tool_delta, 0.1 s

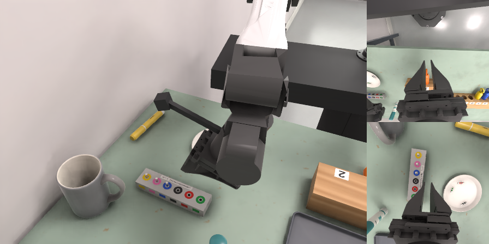R -5 429 366, -33 93 15, 42 0 91, 14. L 418 379 475, -1 100 0, 94 1 -33, 14. Camera 489, -2 66 75, 100 3 0

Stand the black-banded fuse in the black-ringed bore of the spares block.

R494516490496477517500 L500500500
